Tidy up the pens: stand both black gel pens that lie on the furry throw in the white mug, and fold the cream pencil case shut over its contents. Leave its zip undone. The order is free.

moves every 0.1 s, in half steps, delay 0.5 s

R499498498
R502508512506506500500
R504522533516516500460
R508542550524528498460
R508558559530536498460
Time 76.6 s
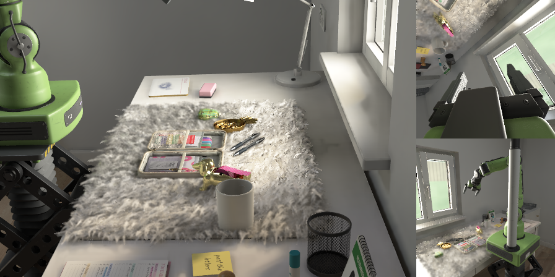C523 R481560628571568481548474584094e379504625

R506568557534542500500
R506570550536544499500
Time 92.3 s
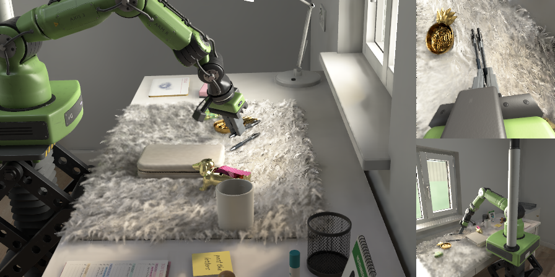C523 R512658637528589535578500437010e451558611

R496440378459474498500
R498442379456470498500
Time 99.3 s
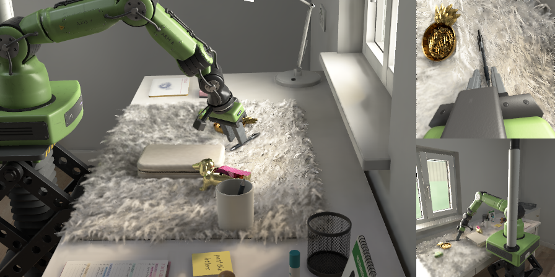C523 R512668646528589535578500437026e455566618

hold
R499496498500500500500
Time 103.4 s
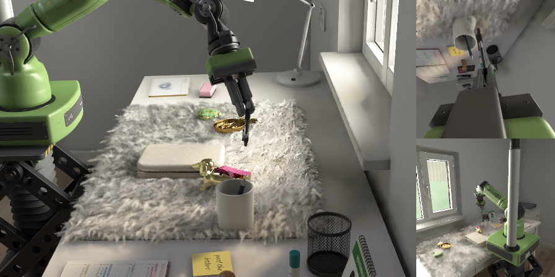C523 R515613552527580446594489531010e448548618

hold
hold
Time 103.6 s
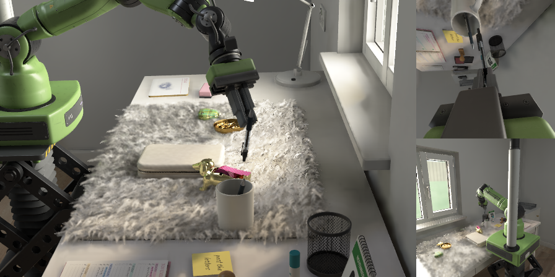C523 R515615539527573437592499538010e450553614

R495518504
R495542507
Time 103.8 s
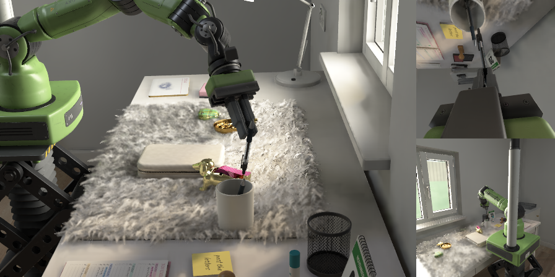C523 R514619533527572436592500539010e451557610

R495566512
R496576517
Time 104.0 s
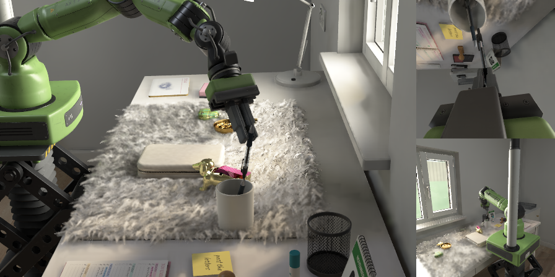C523 R515619532527572436592500539010e451557610

R493578516
R493568514
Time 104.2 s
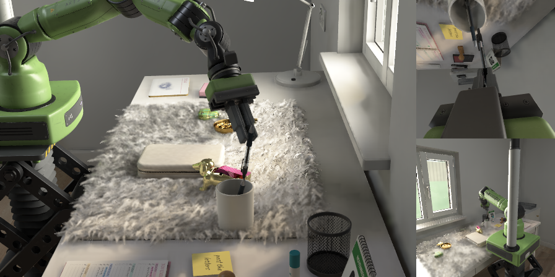C523 R514619532527572436592500539010e451557610

R495552509
R495536507500500500513
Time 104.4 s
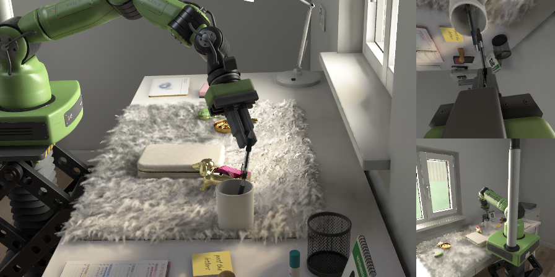C523 R514624533527572436592500539010e452559611

R498518504
hold
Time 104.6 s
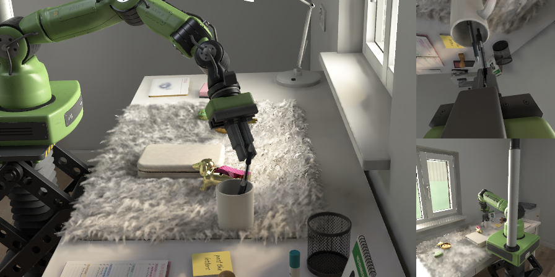C523 R514632535527572436592500539010e453564612

hold
hold
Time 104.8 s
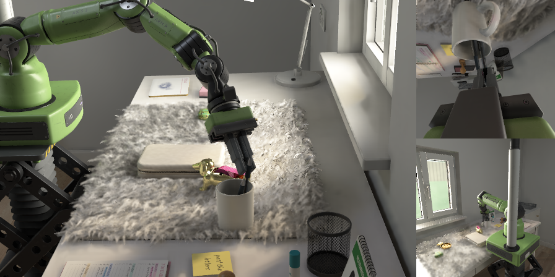C523 R513640536527572436592500539010e454568613

hold
R495476507
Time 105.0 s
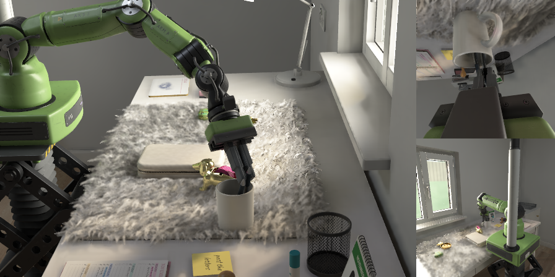C523 R513645537527572436592500539010e455571613

R492454515501500502540
R490434519508500504540
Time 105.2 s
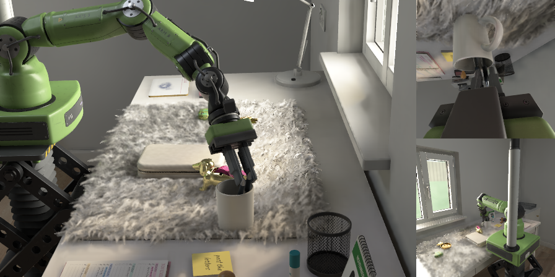C523 R513646537527572436592500539018e455571613

R487426519516500507540
R489424515523500509540
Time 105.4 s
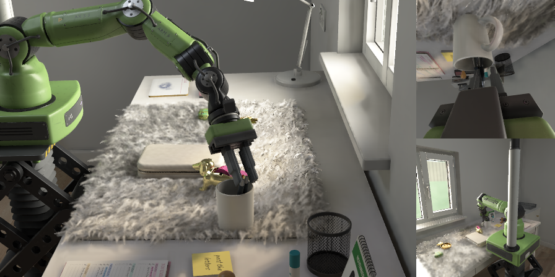C523 R513646537527572436592500539023e455571613

R493432511525500511540
R495444507519500507540
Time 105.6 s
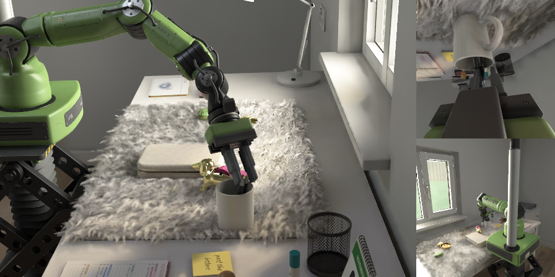C523 R513644537527572436592500539023e455570614

R495460504512500505540
R497478503507500502531
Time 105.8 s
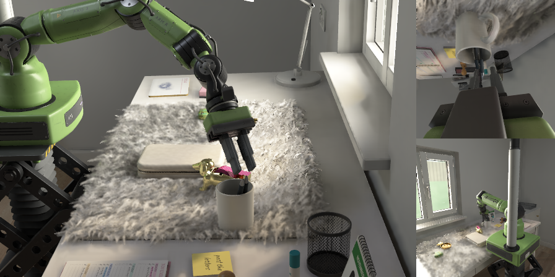C523 R512638540527574438592500539023e454564615

hold
hold
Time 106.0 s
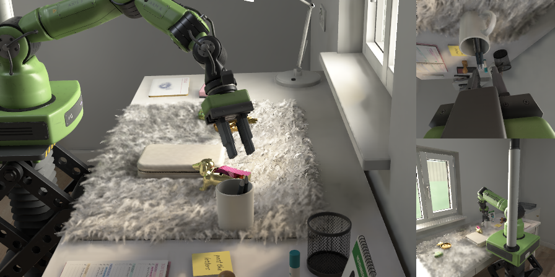C523 R511632541525578442592500539029e451557613

R499496498
hold
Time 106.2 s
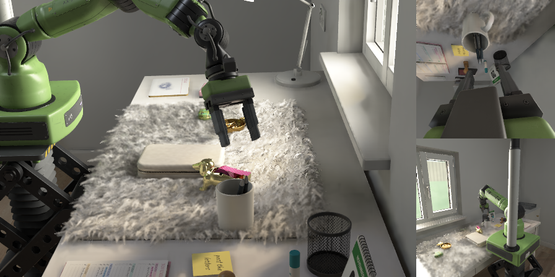C523 R511624542521584450592500539063e449553609

R497498500
hold
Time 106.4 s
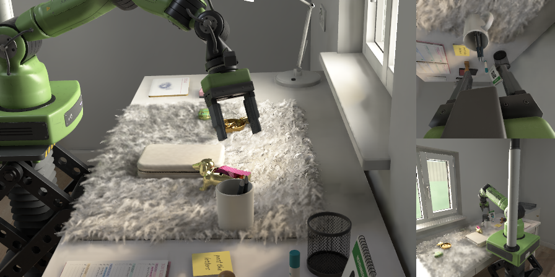C523 R510621543520585452592500539066e448552607

hold
hold
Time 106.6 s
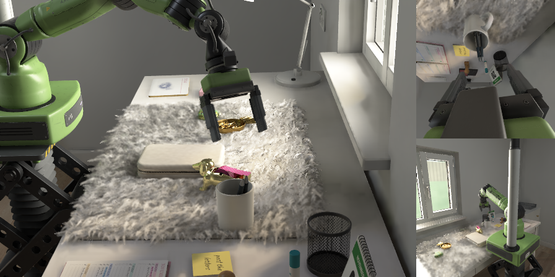C523 R511621543520586453592500539094e448552607

hold
hold
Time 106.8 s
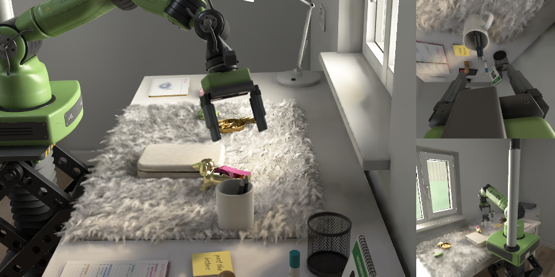C523 R511621543520586453592500539094e448552607

hold
hold
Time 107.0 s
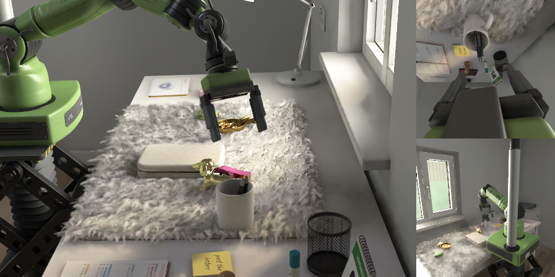C523 R511621543520586453592500539094e448552607

hold
hold
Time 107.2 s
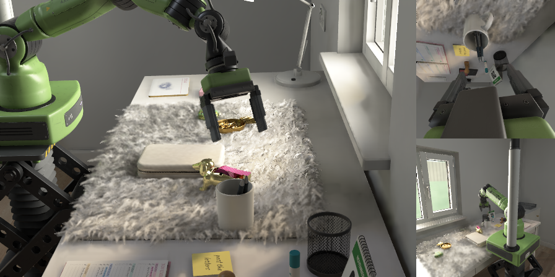C523 R511621543520586453592500539094e448552607

hold
hold
